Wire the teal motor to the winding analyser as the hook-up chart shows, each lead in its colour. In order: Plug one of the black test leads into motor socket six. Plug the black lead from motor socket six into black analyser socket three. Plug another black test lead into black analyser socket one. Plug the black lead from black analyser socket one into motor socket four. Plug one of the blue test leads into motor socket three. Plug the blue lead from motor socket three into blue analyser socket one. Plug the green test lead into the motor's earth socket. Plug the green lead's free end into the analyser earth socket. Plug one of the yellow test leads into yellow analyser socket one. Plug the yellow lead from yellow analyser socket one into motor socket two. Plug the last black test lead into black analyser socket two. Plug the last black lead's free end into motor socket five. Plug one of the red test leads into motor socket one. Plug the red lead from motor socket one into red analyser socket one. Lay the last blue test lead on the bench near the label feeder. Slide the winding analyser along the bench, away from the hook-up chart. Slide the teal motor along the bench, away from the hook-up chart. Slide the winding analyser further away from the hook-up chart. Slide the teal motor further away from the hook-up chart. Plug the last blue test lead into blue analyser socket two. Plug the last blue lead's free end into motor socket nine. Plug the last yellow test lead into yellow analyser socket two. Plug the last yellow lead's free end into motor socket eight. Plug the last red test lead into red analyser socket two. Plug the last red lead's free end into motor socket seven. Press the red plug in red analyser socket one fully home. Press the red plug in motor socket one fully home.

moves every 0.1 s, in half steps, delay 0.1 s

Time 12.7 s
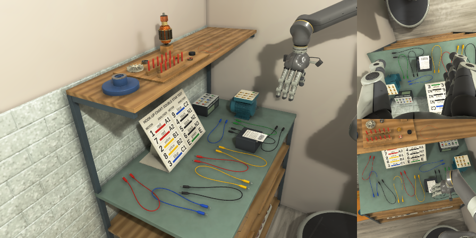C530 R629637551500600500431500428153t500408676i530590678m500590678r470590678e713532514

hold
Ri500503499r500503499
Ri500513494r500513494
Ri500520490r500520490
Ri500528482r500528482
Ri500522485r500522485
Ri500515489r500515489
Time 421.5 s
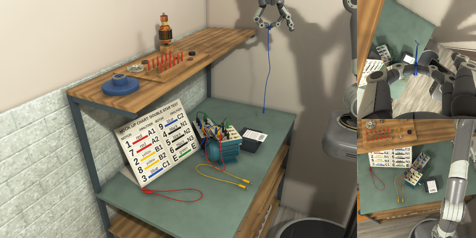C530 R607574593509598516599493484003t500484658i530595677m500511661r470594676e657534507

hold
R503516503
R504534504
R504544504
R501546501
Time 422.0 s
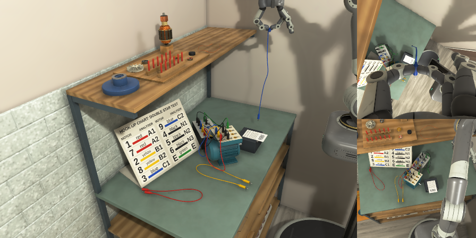C530 R607579594510598516599493484003t500484658i530595677m500511661r470594676e659534506

R501544499
R500538497
R500534500
R503530503
R515528522
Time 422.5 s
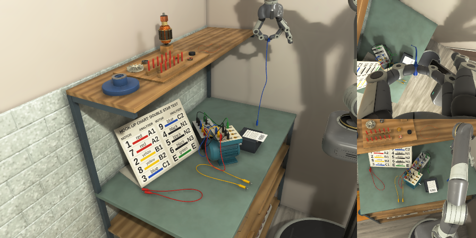C530 R607590594510598516599493484003t500484658i530595677m500511661r470594676e661534505

R526530544499500501500
R526534544e471506510
R520540533497500500500e474506507
R517546528
R521552535500500500500
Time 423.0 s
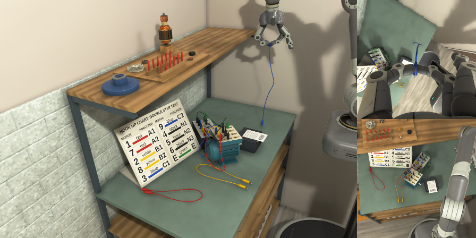C530 R613600603509599514599493485003t500484658i530595677m500511661r470594676e655535508

R524562543497502500500
R526572546
R529580552497500500500
R534584555496500501500
R540588558
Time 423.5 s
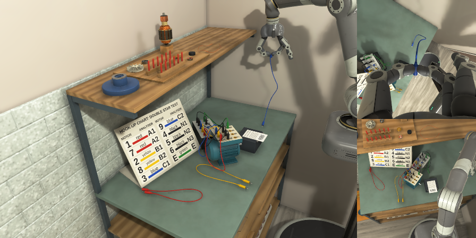C530 R620620616510599510598491484003t500484658i530594677m500511661r470594676e644540518

R543590558497500500500
R546588553497500500500
R550588546499500501500
R560588529499500501500
R566588510497500500500
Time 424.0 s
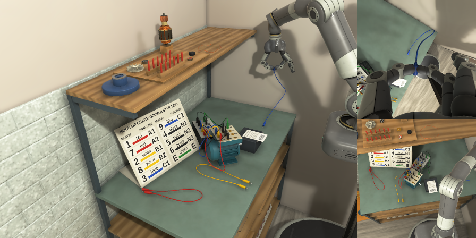C530 R633645630510599506598491484003t500484659i530594677m500511661r470594676e637548533

R562588484497500500500
R553588463496500501500
R531586448
R507588439497500500500
R480588437496502498500
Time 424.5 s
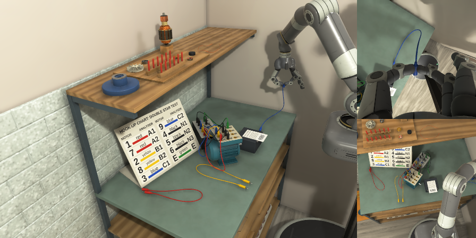C530 R646670622510600502598491484003t500484659i530594677m500511661r470594676e636550536

R464588438496502498500
R459584443497500500500
R457582450
R459578456
R461574460
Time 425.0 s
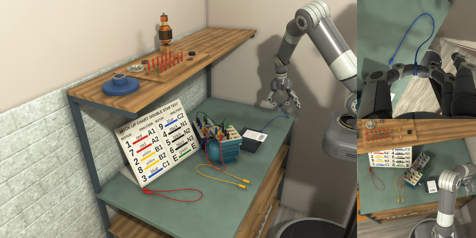C530 R636694607510599499598489484003t500484659i530594677m500510661r470594676e626557537

R463570460
R466566463
R469560466499500501500
R474554469
R484548477
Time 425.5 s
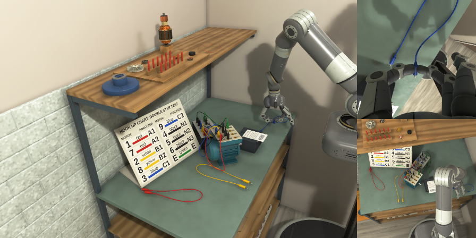C530 R627713596510599498598489484003t500484659i530594677m500510661r470594676e618565540

R492542483
R499540487
R499534493
R499528496
R500518500
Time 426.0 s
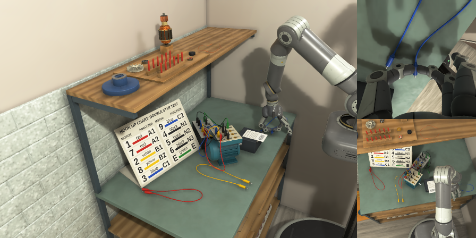C530 R625723593510599498598490484003t500484659i530594677m500510661r470594676e615570543

R501510499
R500502500
hold
hold
Rt500513492m500480487
Rt500505497m500492496
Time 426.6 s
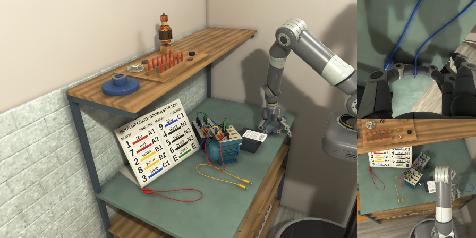C530 R625726592510599498598489484003t500484659i530595676m500510661r470594676e615571544

Rt500499500i500499500m500501500
Rt500498500i500499500m500502500
Rt500496500i500499500m500504500
Rt500495500i500500501m500505500
Rt500492500i500511495m500509500r500514493
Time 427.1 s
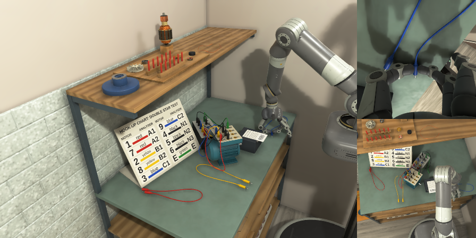C530 R625726592510599498598490484007t500482659i530595676m500512661r470594676e615571544

Rt500496499i500518490r500520489
Ri500524484
Ri500519486r500515490
R500498500r500512491
R500488500i500505495m500500499r500510492
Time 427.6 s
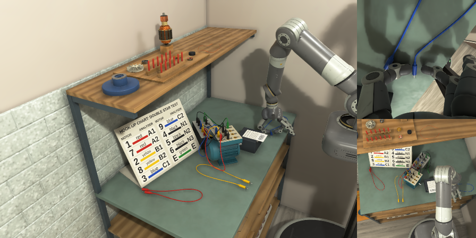C530 R625726593510599498598490484021t500477658i530621661m500521661r470617663e615571544

R500476500i500503498
R500458500e514470479
R500440497
R496422493
R488414487
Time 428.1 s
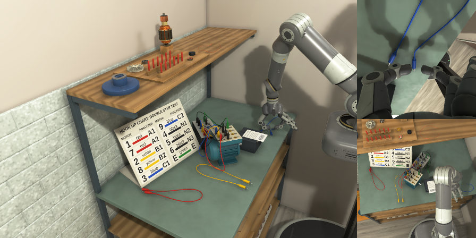C530 R625714592510600498598490484021t500477658i530625657m500521660r470624657e619562536

R491444490
R497482497
hold
hold
Rt500500501m500500501
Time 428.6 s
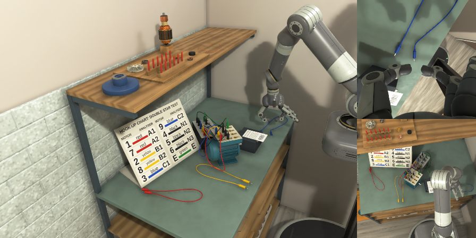C530 R624704591510599498598490484021t500477658i530625657m500521660r470624657e621558531

Rt500493508i500495504m500507507r500496504
Rt500474518i500485511m500529518r500485511
Rt500448520i500474517m500547519r500476517
Rt500444512i500472516m500555511r500475515
Rt500453501i500479511r500479511
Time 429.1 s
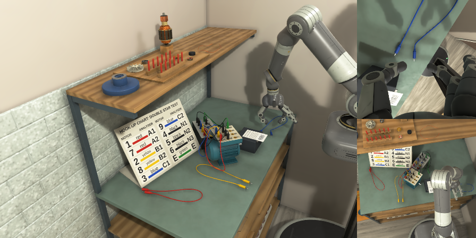C530 R624704591510599498598490484088t500444678i530606670m500556680r470607670e620558531

hold
Rt500487497m500512498
hold
R500498500t500503499i500495500m500498498r500495500
R494486500504498502500t500511499i500488500m500489499r500487500
